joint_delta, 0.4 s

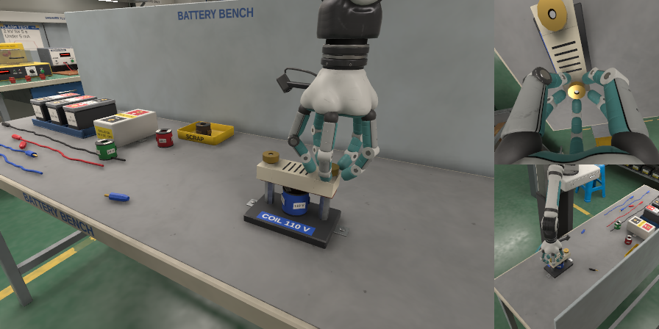R joints 47 53 77 0 50 16, 499 -469 938, 0 0 -100, 45 -89 0, 41, tips 0 -29 147, 27 -9 146, 16 23 146, -17 23 147, -26 -8 146. Torso joints 776. Base. Camera 95 -588 1128, 74 52 -42, 57 -82 -1

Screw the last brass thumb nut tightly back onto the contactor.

R499502497501502022501i500500499m500500500r500500500l500500500 B500500500
